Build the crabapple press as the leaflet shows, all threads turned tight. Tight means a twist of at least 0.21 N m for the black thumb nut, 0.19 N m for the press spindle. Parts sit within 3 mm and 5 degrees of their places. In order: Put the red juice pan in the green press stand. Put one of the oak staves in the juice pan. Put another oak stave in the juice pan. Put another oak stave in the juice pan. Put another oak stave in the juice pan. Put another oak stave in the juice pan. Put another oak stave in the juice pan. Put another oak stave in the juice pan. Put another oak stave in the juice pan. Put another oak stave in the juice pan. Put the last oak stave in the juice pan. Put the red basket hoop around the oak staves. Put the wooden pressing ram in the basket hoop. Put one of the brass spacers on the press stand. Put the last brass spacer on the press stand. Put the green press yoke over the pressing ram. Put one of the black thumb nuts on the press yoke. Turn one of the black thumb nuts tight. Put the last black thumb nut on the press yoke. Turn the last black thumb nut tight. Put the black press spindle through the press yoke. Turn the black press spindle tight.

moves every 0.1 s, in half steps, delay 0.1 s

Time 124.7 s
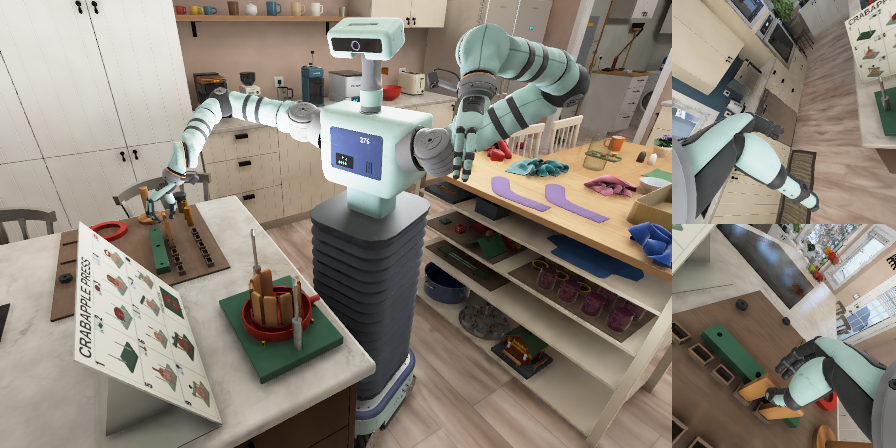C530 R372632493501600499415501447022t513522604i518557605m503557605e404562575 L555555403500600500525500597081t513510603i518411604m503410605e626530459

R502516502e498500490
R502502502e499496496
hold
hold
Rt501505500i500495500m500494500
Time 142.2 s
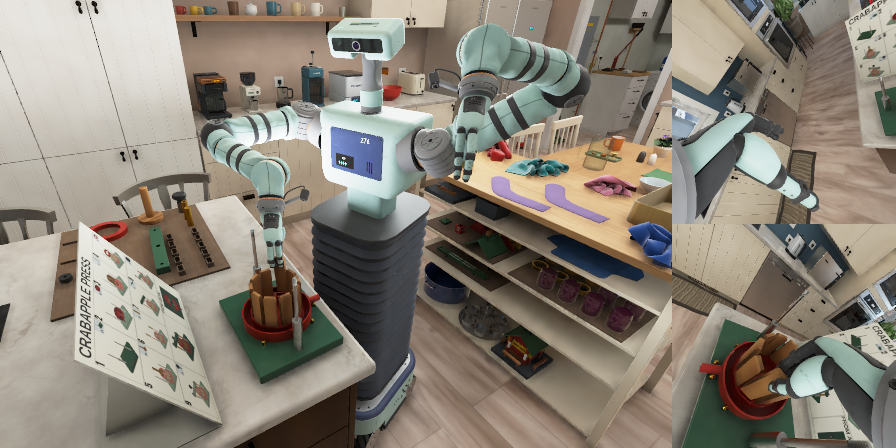C530 R468623425504600500500500400004t513532606i518549606m503548606e418573505 L556555403500600500525500597081t513510603i518411604m503410605e626530459

hold
hold
R500498502498496502500
R500500500499494506500
R500506500499494506500
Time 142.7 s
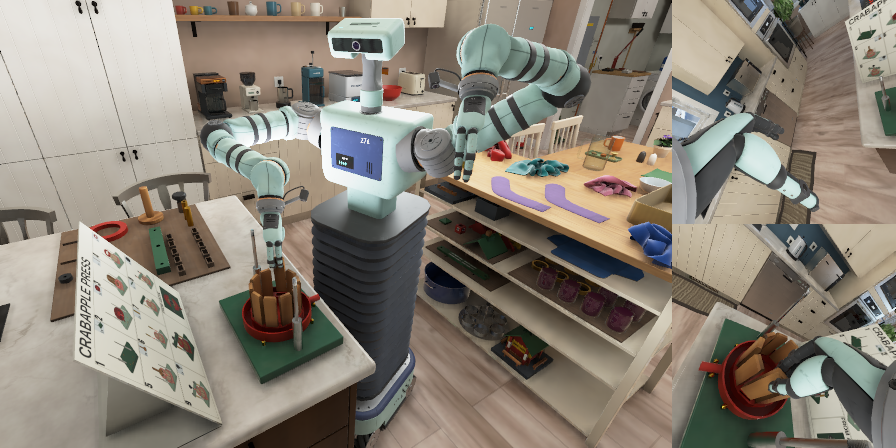C530 R468624425502600500501500400004t513532606i518549606m503548606e418573505 L556555403500600500525500597081t513510603i518411604m503410605e626530459

R500512500499496506500
R500518502
R501520504
R499520504
R499518504
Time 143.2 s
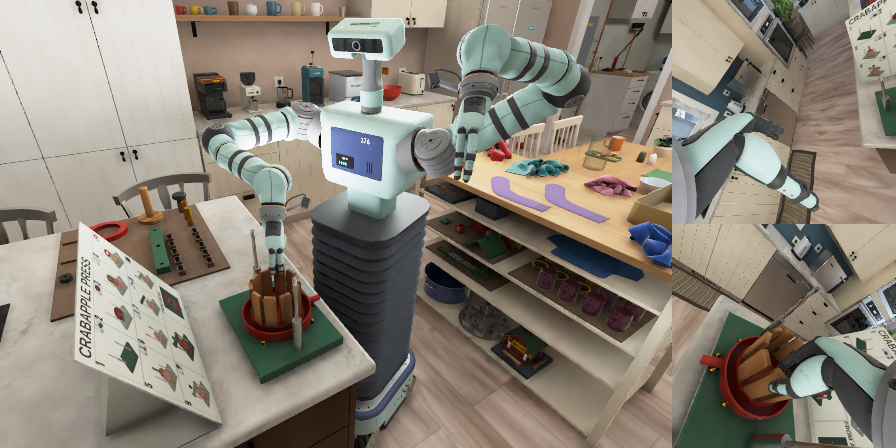C530 R468628425499600500504500400004t513532606i518549606m503548606e418575504 L556555402500600500525500597081t513510603i518411604m503410605e626530459

R501510504
hold
hold
R500498502500498500500
hold
Rt497493500i500505500m500506500
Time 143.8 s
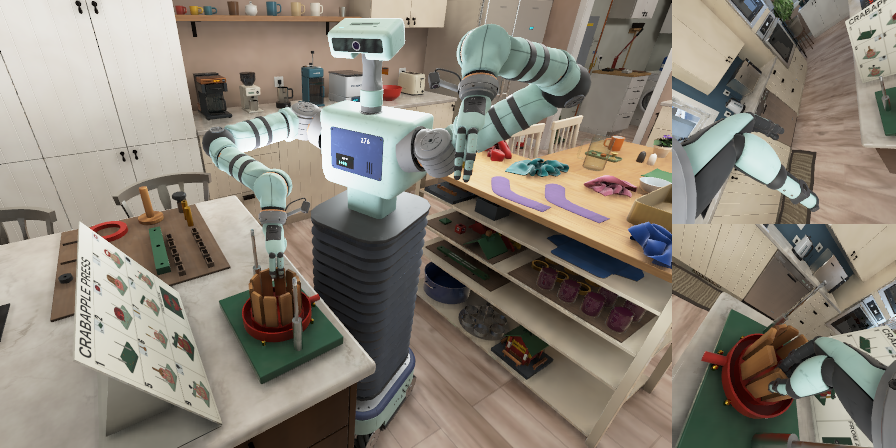C530 R468631425499600500504500400004t513532606i518549606m503548606e419577504 L556555403500600500525500597081t513510603i518411604m503410605e626530459

Rt498495499
Rt499496498i499505500m501506499
Rt499493499i500506500m500506500
Rt498495500i500503500m500503500
Rt498497500m500501500
